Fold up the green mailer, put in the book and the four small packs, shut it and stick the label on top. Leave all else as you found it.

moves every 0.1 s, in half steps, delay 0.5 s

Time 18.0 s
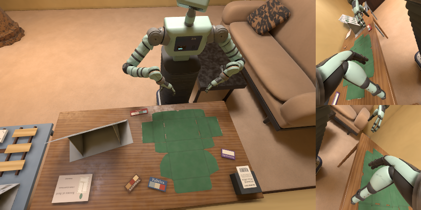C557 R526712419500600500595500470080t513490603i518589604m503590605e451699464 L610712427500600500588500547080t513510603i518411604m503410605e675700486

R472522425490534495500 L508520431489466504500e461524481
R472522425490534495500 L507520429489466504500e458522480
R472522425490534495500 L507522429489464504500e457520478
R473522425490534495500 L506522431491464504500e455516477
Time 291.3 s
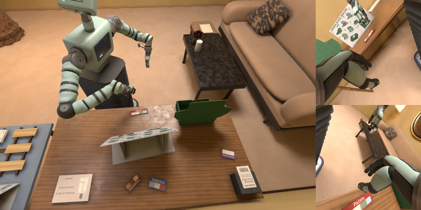C557 R453714414499600500566501575029t513518604i518560605m503561605e384669348 L479715495501600500492500600035t513485604i518437605m504437605e450702578

B477480522
B482484517
B487489512
B492493507
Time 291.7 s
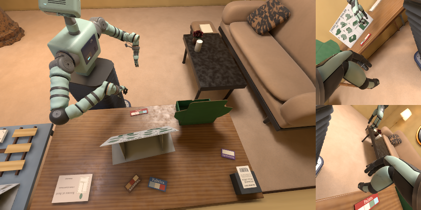C557 R439714412499600500557500582029t513518604i518560605m503561605e379669340 L456715496501600500481500598035t513485604i518437605m504437605e420702576

hold
hold
hold
hold
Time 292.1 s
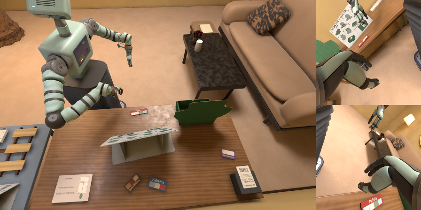C557 R434714411500600500553500585029t513518604i518560605m503561605e376669336 L447715496501600500476500597035t513485604i518437605m504437605e405702573

hold
hold
hold
hold
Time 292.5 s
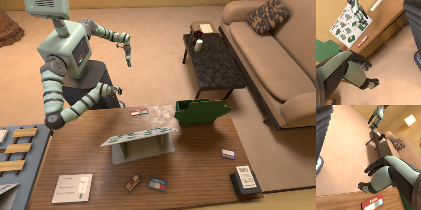C557 R434715411499600500553501585029t513518604i518560605m503561605e376669335 L447715496500600500476500597035t513485604i518437605m504437605e403702573

hold
Re498514504
Re490548513
Re485574522
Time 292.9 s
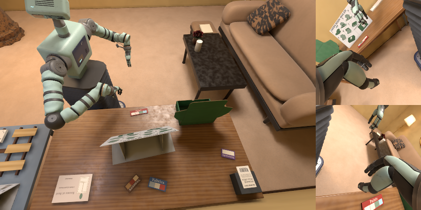C557 R433714411499600500553501585029t513518604i518560605m503561605e376669335 L446715496501600500476500597035t513485604i518437605m504437605e403702573

Re486584532
Re489586541
Re492584549
Re495580556
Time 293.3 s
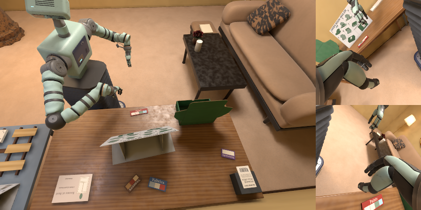C557 R434714411499600500553500585029t513518604i518560605m503561605e374674337 L446715496500600500476500597035t513485604i518437605m504437605e403702573

Re501552542
hold
hold
R497502494498502500500t499499500i500501500m500501500
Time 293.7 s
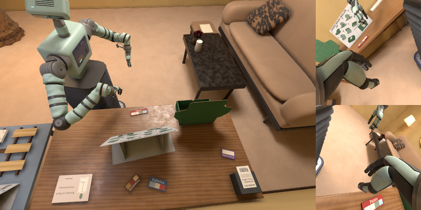C557 R433714411499600500553500585029t513518604i518560605m503561605e371694346 L446715496500600500476500597035t513485604i518437605m504437605e404702573

R485506458501514496500t499497500i500503500m500503500e455498488
R474512420501528492500e409500486
R470514405499534492500e396496493
R470516403499534492500i500501500e401496503
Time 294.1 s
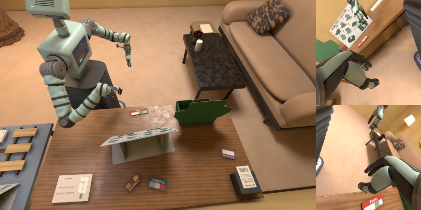C557 R433714411499600500553501585029t513518604i518560605m503561605e370701351 L446715496500600500476500597035t513485604i518437605m504437605e403702573

R470516403499534492500e406498512
R470516401499534494500e415500517
R472514404499534494500e426500525
R472514404499534492500e436502528
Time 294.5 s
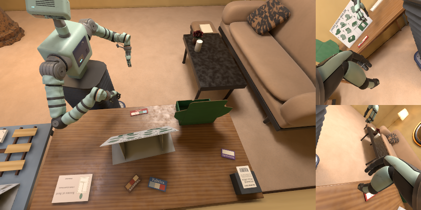C557 R429716394504600500569497572035t512516604i518563605m503564605e353701350 L446715496501600500476500597035t513485604i518437605m504437605e403702573

R470514403497534492500e444504529
R470516401497536492500e456504529
R472516402499536492500e466504528
R470516403499534492500e475506525
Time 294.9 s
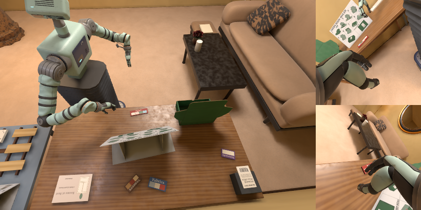C557 R423719375509600499584493555035t512515604i518563605m503564605e333702355 L446715496500600500476500597035t513485604i518437605m504437605e403702573

R470514403499534494500e483508522
R472514404499536494500
R472514404497536492500
R472514404497534492500
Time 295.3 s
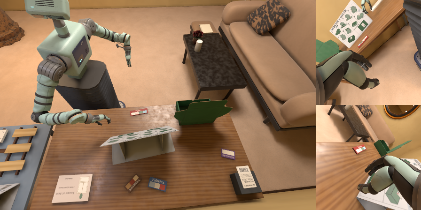C557 R417722350515599496595487528035t512515604i518563605m503564605e323704362 L446715496501600500476500597035t513485604i518437605m504437605e404702573

R472514404499534492500e509512505
R472514404499536492500e516514504
R472514404499536492500e518510498
R472514404497536492500e523506493
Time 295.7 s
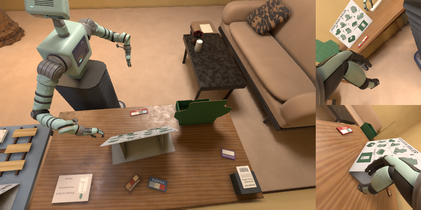C557 R411725331518598491598482505035t512515604i518563605m503564605e320705366 L446715496500600500476500597035t513485604i518437605m504437605e403702573

R472514404497536492500e526504489
R472514404499534492500e530502484
R474514404499534494500
R474514404497536494500
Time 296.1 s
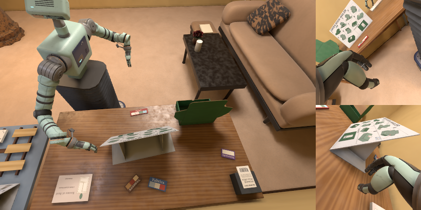C557 R405727309521597487595476480035t512515604i518563605m503564605e323708367 L446715496501600500476500597035t513485604i518437605m504437605e404702573

R474512404497536492500
R474512404497536492500
R472512404497536494500
R472514404499536494500e551480462
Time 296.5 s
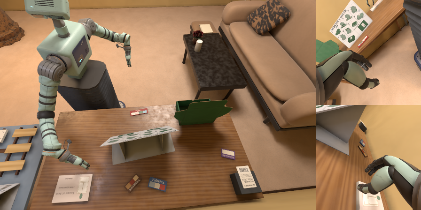C557 R399730287523596481585471457035t512515604i518563605m503564605e329708364 L446715496501600500476500597035t513485604i518437605m504437605e404702573

R474512404499536492500
R477510412497534494500
R485506446496522498500
R494502483498508500500
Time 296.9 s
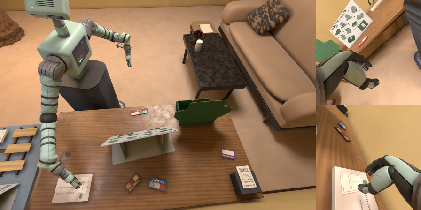C557 R393733265522594475569466436035t512515604i518563605m503564605e338705357 L446715496501600500476500597035t513485604i518437605m504437605e403702573

hold
hold
Rt507504501
Rt517515500
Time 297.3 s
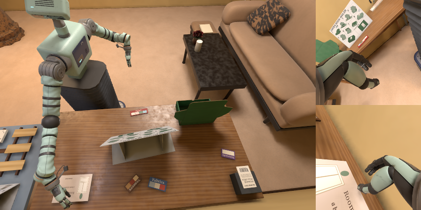C557 R388735247521593470552463423035t512515604i518563605m503564605e348699348 L446715496500600500476500597035t513485604i518437605m504437605e404702573

Rt516527494
Rt512536482
Rt506536476
Rt501530473
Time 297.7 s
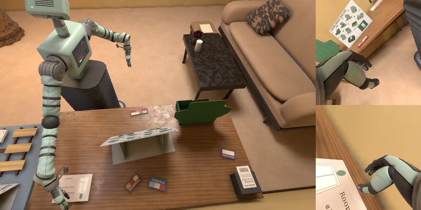C557 R388735247520593469551463422034t516517605i518563605m503564605e348699348 L446715496501600500476500597035t513485604i518437605m504437605e404702573

hold
Rt499509489
hold
Rt502501497
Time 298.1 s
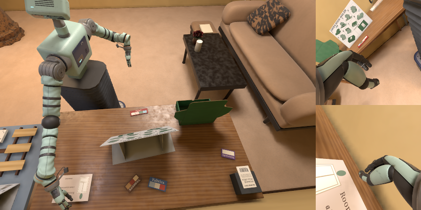C557 R388735247520593469551463422000t531551591i518563605m503564605e348699348 L446715496501600500476500597035t513485604i518437605m504437605e404702573

Rt508502495
Rt510503492
R498502500t509504492
R494516501t506503493
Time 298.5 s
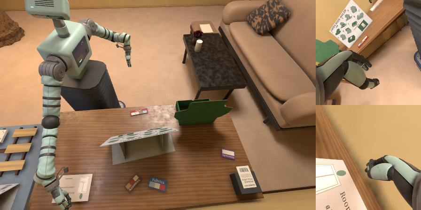C557 R388735247520593469551463422000t532569573i518563605m503564605e348699348 L446715496501600500476500597035t513485604i518437605m504437605e404702573

R490532503
R490538501t502501497
R490540501500502500500
R488540500
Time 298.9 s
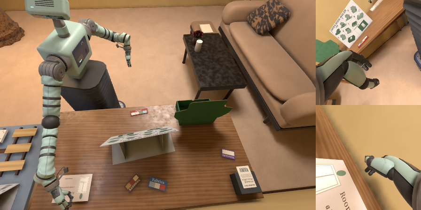C557 R388735247520593469551463422000t541572566i518563605m503564605e348699348 L446715496501600500476500597035t513485604i518437605m504437605e404702573

R487536504t500501499
R488522529
R487508553
R486502565
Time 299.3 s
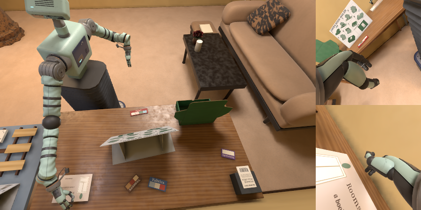C557 R386743247520593469551463422000t545574562i518563605m503564605e350699348 L446715496501600500476500597035t513485604i518437605m504437605e404702573

R487500569i500498500m501498501e461548568
R487500569i500496499
R487502567500500498500i500495499
R487502567i500495499m500499500
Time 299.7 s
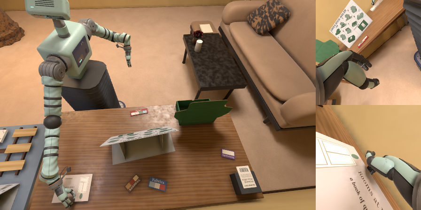C557 R384748253520593469551463422000t545575561i518565606m503564605e345705354 L446715496500600500476500597035t513485604i518437605m504437605e404702573

R487502567i500496499m499499498
R487502567i500498500
R487502567i500499500
R487502567i500502501m500501501e484518562
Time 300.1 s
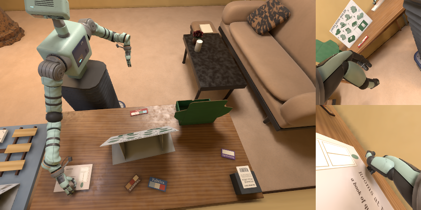C557 R381748268520593469550463422000t545575561i518563605m504563606e337714368 L446715496500600500476500597035t513485604i518437605m504437605e404702573

R487502567i500502501e488516563
R487502567i500502501
R488494561
R494456531i500497499
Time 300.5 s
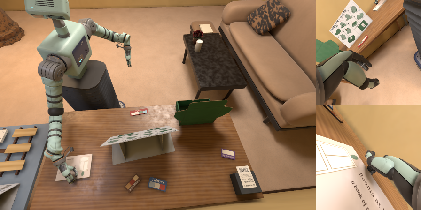C557 R378748284520593469550463422000t545575561i518562605m503562604e332719382 L446715496500600500476500597035t513485604i518437605m504437605e404702573

R498424500i500494498
R501446492i500496498
R501484496i500500499
Ri500502501
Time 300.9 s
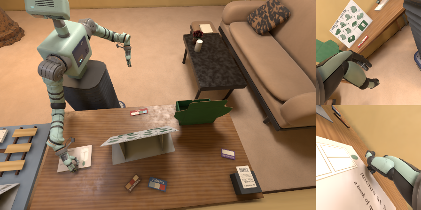C557 R376746298520593469550463422000t545575561i518566606m503563605e329722396 L446715496500600500476500597035t513485604i518437605m504437605e404702573

hold
R499502504500498500500
R507498521499484504500
R517494540499470506500
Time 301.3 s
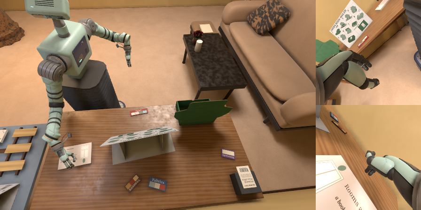C557 R376736297520593469550463422000t545575561i518562604m503563605e327721393 L446715496500600500476500597035t513485604i518437605m504437605e404702573

R522492547499466506500e446472493
R524492549501466508500e442466484
R522492551501464508500e450468483
R522494549501464506500
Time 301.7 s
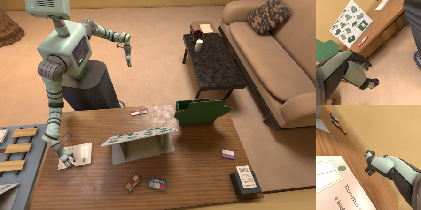C557 R377736299520593470555464425000t545575561i518563606m503563605e325720393 L446715496500600500476500597035t513485604i518437605m504437605e404702573

R524492549501464506500
R524492549501464508500
R522492549501464508500
R522492549501464506500
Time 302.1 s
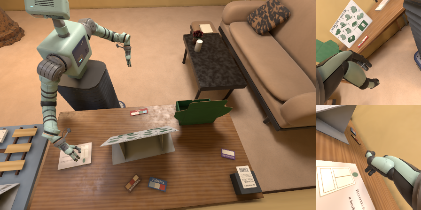C557 R382734310522594475575468442000t545575561i518563606m503563605e314714392 L446715496500600500476500597035t513485604i518437605m504437605e404702573

R524492549501462506500e485478472
R524492549501462508500
R524492549501464508500
R524492549501464508500
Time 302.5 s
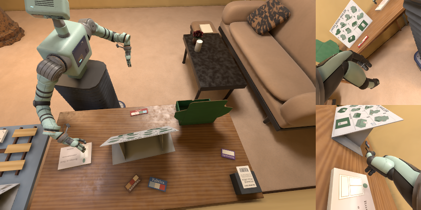C557 R388732322522596482590473467000t545575561i518563606m503563605e308709388 L446715496501600500476500597035t513485604i518437605m504437605e404702573

R522492549501464508500
R522494549501464508500
R524492551501464506500e509482461
R526490552501466506500e513484459
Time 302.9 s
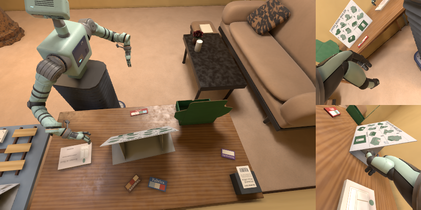C557 R394729333520597487598479493000t545575561i518563606m503563605e305704382 L446715496501600500476500597035t513485604i518437605m504437605e404702573

R529490556501466508500e518482452
R530490562501464508500e525482449
R535488569501464508500e533484448
R539488576501466508500e543486445
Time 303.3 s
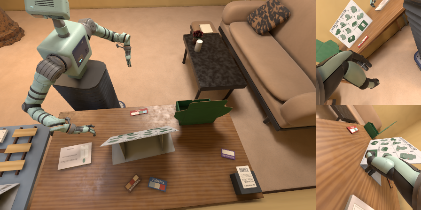C557 R399727345517598492597485520000t545575561i518563606m503563605e306700374 L446715496501600500476500597035t513485604i518437605m504437605e404702573

R542486584501468506500e553490446
R545484588501470506500e565494446
R547484589501472506500e577496449
R547484589503474504500e588498455
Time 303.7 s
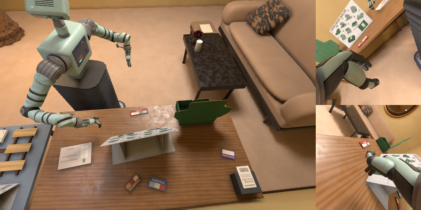C557 R407725359511599496589492545000t545575561i518563606m503563605e311697364 L446715496501600500476500597035t513485604i518437605m504437605e404702573

R547484591503476504500e598500460
R547484591501476504500e611500466
R547484589501476504500e620500479
R547484591501474504500e624502492
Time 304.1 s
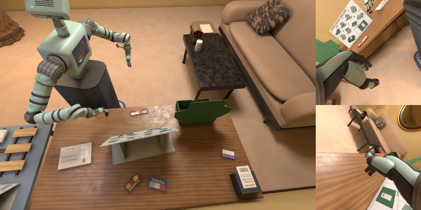C557 R417721379506600498577496564000t545575561i518563606m503563605e325697353 L446715496501600500476500597035t513485604i518437605m504437605e404702573

R547482591501474504500e628502504
R544484584501476504500e621500516
R527490554502486502500
hold
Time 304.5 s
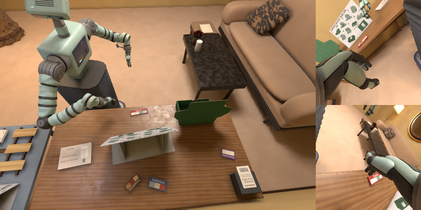C557 R426718396503600499566499575000t545575561i518563606m503563605e349697347 L446715496500600500476500597035t513485604i518437605m504437605e404702573

hold
R498500500
hold
B500501496
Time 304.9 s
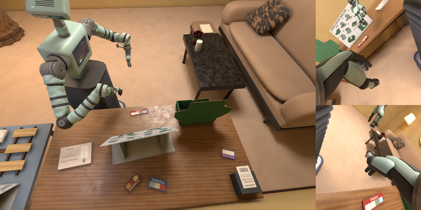C557 R435715412499600499553502585000t545575561i518563606m503563605e371698349 L447715496500600500476500597035t513485604i518437605m504437605e404702573

B501502489
B503503481
B504504473
B504505466
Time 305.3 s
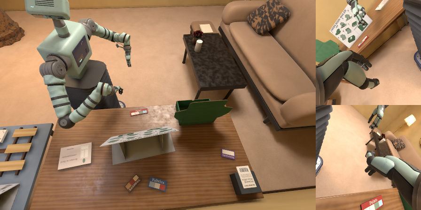C557 R435715413500600500553501585000t545575561i518563606m503563605e372698349 L446715496501600500476500597035t513485604i518437605m504437605e403702573

B505506459
B506508452
B507509446
B508509441
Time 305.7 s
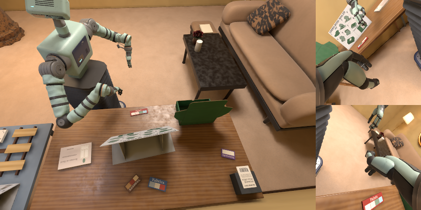C557 R432715408500600500559500581000t545575561i518563606m503563605e366698349 L450715491500600500483500598035t513485604i518437605m504437605e411702571

B509510435
B510511431
B510511427
B510512424
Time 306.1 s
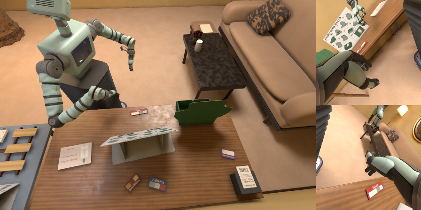C557 R425715400500600500570500571000t545575561i518563606m503563605e352698351 L455715478500600500498500600035t513485604i518437605m504437605e428702564

B511512422
B511512420
B511512419
B511512420
